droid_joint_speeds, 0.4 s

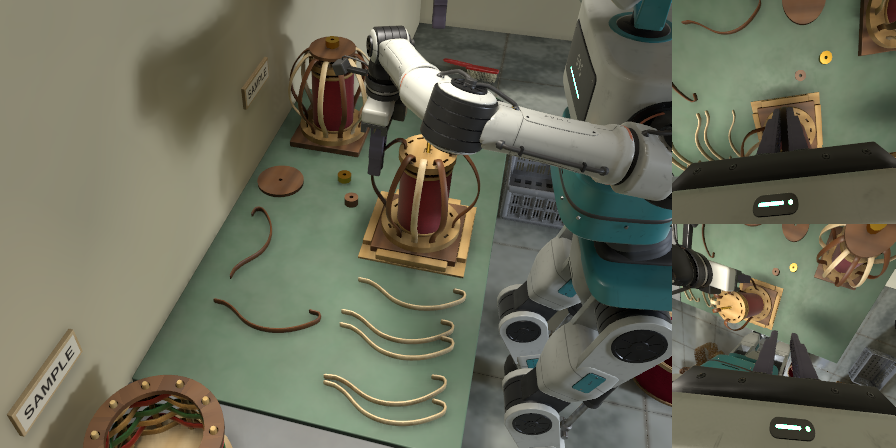R joints 136 57 -105 105 -50 97 51, 376 -223 362, -2 23 -97, 2 -97 -23, 24. L joints 104 7 -105 83 -77 79 -116, 474 -15 155, 5 0 -100, -14 -99 0, 11. Torso joints 365. Base. Camera 412 1019 958, 10 -73 -68, -99 -13 -1

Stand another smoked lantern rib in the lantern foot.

[0.00, 0.00, 0.00, 0.00, 0.00, 0.00, 0.00, 0.81, 0.00, 0.00, 0.00, 0.00, 0.00, 0.00, 0.00, 0.78, 0.000, 0.000, 0.000, 0.000]
